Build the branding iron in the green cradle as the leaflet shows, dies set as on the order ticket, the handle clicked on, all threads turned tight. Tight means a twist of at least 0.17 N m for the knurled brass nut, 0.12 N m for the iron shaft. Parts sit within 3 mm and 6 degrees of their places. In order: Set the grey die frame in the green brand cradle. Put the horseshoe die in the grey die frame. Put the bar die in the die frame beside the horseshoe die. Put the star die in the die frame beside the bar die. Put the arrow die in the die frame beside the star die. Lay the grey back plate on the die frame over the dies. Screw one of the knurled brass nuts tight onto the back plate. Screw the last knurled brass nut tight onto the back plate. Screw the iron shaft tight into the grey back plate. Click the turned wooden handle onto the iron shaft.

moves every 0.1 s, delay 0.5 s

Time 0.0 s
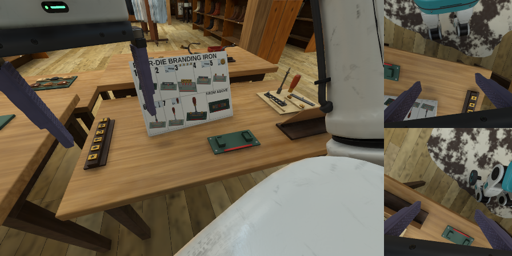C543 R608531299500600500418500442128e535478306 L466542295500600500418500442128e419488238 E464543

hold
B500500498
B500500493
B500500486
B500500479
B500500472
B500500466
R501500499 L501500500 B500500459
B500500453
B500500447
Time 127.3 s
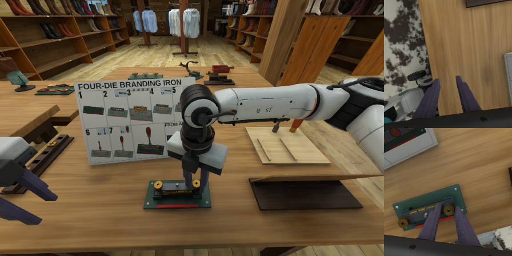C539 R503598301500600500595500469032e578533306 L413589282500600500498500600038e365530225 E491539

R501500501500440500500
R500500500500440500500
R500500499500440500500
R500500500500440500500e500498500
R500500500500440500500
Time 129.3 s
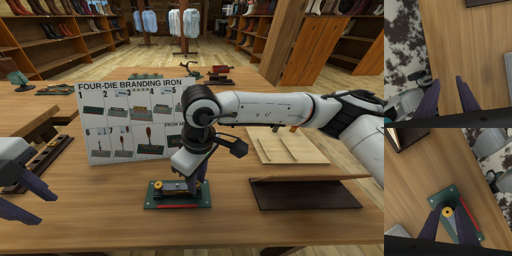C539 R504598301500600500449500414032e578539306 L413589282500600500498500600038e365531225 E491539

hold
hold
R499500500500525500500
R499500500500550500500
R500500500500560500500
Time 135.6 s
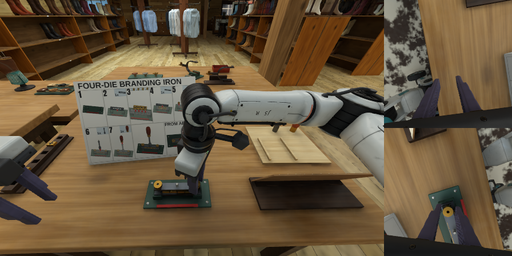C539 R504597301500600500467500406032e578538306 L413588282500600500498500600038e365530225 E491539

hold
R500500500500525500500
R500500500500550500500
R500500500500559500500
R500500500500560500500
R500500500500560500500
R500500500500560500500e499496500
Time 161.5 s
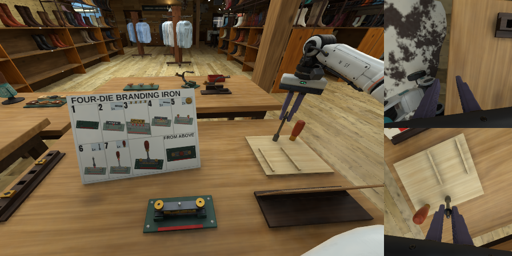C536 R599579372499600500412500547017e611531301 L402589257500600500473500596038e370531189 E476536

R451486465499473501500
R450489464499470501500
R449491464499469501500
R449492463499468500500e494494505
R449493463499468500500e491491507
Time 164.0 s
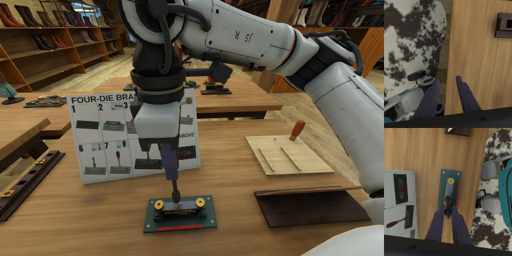C536 R490564295501600500503500400017e558514319 L402589257500600500473500596038e370531190 E476536

R509506500
R506507500
R502507500
R501507500
R500504500
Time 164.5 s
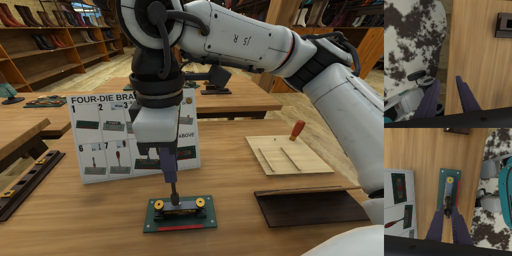C536 R490565295500600500502500400017e558515319 L402589257500600500473500596038e370531189 E476536

R500501500
hold
hold
R500500500500524500500
R500500500500549500500e505487495
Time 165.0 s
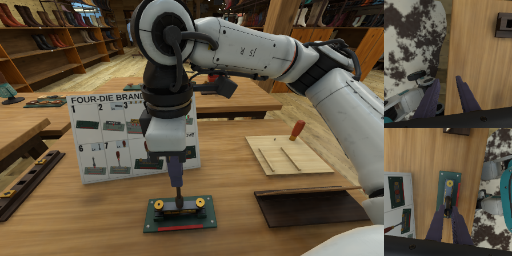C536 R492569295500600500502500400017e561517320 L402589257500600500472500596038e370531189 E476536

R500500500500559500500
R500500500499560500500
R500500500499560500500e506485494
R500500499500560500500
R500500499500560500500
R500500500500560500500e504484492
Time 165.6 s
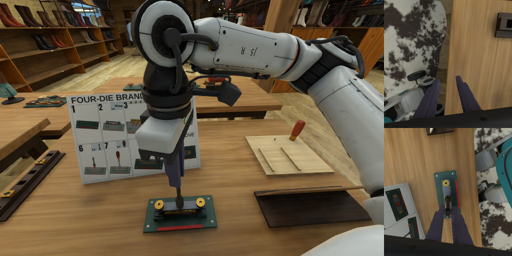C536 R492569295500600500478500402017e562515319 L402589257500600500473500596038e370532189 E476536

R500500500499560500500
R500500500500560500500e502483490
R499500500500560500500
R499500500500560500500e501482489
R499500500500560500500
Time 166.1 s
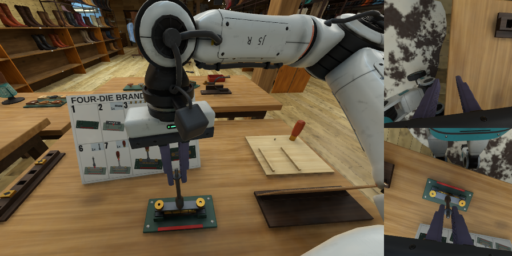C536 R492569294499600500401499489017e564507316 L402589257500600500473500596038e370531189 E476536

R499500500500559500500e500481487
R499500500500559500500
R499500500500560500500
R499500501500560500500e498481484
R499500501500560500500
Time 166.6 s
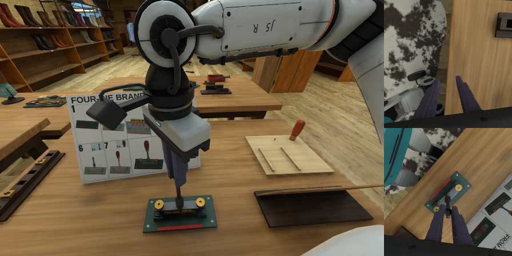C536 R492569295499600500447499585017e566498310 L402589257500600500473500596038e370531189 E476536

R500500500500560500500
R500500500500560500500e495480479
R500500500500560500500
R500500501500560499500e494485483
R500500501500560499500e495493491
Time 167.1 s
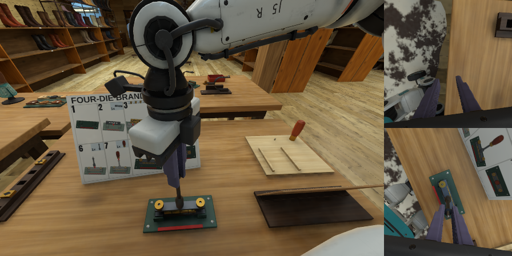C536 R492569295500600501553500585017e565488303 L402589257500600500473500596038e370531189 E476536

R500500500501556499511e497496495
R500500500501535499500
R500500500500513500500
hold
hold
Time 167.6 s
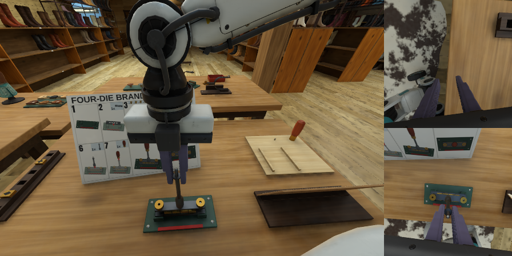C536 R492569295500600500599500489017e563478293 L402589257500600500473500596038e370531190 E476536

hold
R501500500500476500500
R500500500500452500500
R500501500500443500500
R500500500500443500500
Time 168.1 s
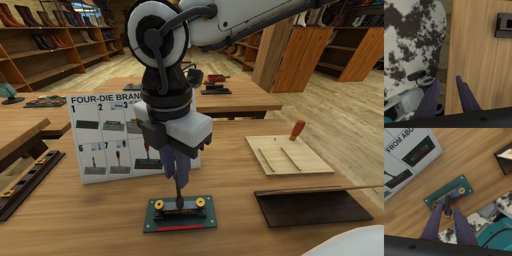C536 R492569295500600500579500439028e563477291 L402589257500600500473500596038e370531189 E476536

R500500500500443500500e503516516
R499500500500443500500
R499500499500443500500
R500500500500444500500
R500500500500444500500e501516512
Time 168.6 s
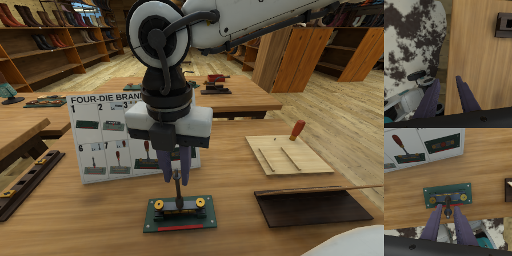C536 R492569295500600500600500491028e564483298 L402589257500600500473500596038e370531189 E476536

R500500500500443500500
R500500499499443500500
R500500500499443500500e499515510
R500500500500443500500
R500500499500443500500
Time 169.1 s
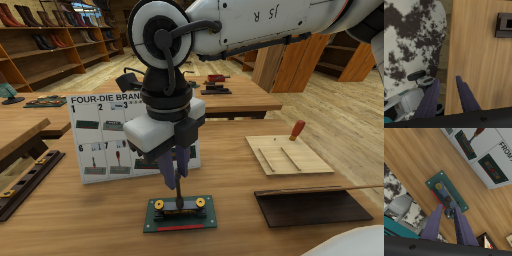C536 R492569295500600501556499583028e565493307 L402589257500600500473500596038e370531189 E476536

R500500500500443500500e497515508
R500500501500443500500
R500500500500443500500
R500500500500444500500e497514507
R500500500500444500500
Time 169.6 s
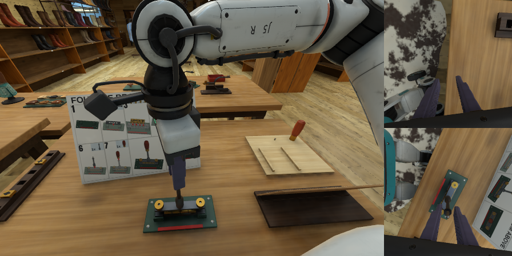C536 R492569294500600500455500589028e565501313 L402589257500600500472500596038e370531189 E476536

R500500499500443500500e495512505
R500500500500443500500
R500500500501443500500
R500500500501443500500e495512504
R500500500500447500480
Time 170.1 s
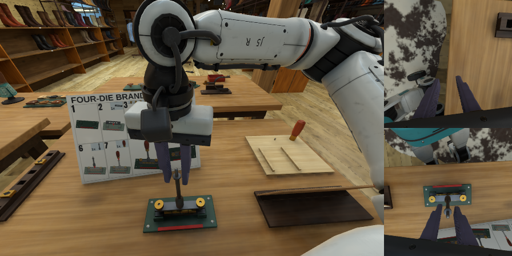C536 R492569295500600500400500503028e564509317 L402589257500600500473500596038e370531189 E476536

R500500500500467500500
R500500500500488500500
hold
hold
hold
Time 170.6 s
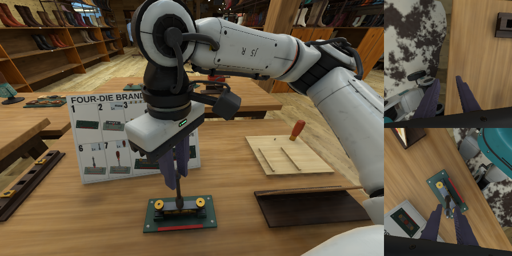C536 R492569294500600500440500420028e561517320 L402589257500600500473500596038e370531189 E476536

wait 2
R500500500500525500500
R500500500500550500500e504487496
R500501500500559499500
R500501500500559499500e504485495
R500501500500559500500
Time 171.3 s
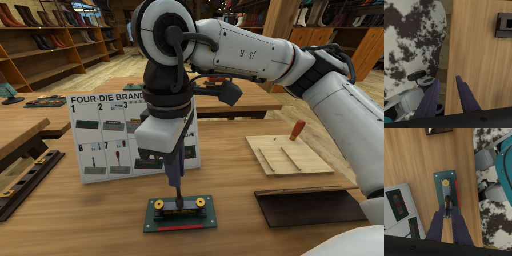C536 R492569294500600500476500403017e561519320 L402589257500600500472500596038e370531189 E476536

R500501500500560500500e504484493
R500501500500560500500
R500501500500560500500
R500501500500560500500e503484492
R500501500500560500500
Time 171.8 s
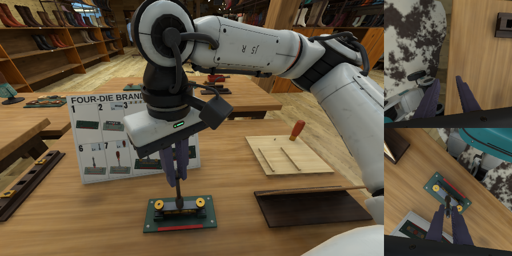C536 R492569295500600500413500450017e562513319 L402589257500600500473500596038e370531189 E476536

R500501500500560500500
R500501500500559499500e501483490
R500501499500559499500
R500501500500560500500
R500501500500560500500e502482488
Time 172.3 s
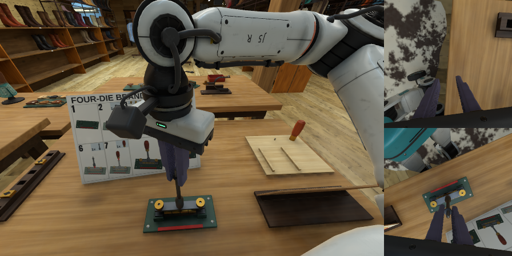C536 R492569295500600500417500556017e564505315 L402589257500600500473500596038e370531189 E476536

R500501500500560500500
R500501500500560500500
R500501500500559500500e498481484
R500501500500559500500
R500501500500560499500
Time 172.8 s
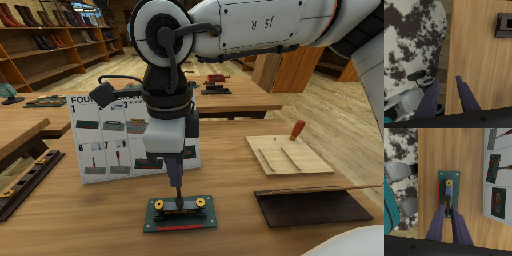C536 R492569295500600500514500599017e565496310 L402589257500600500472500596038e370531189 E476536

R500501500500560499500
R500501500500560499500e494480478
R500501500500560499500
R500501500500555499511e495488485
R500501500500534499500
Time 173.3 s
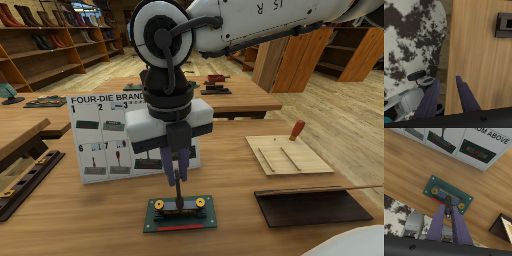C536 R492569295499600500595501530017e566486302 L402589257500600500473500596038e370531190 E476536

R500501500500513499500e499500501
hold
R500501500500499500500
hold
hold
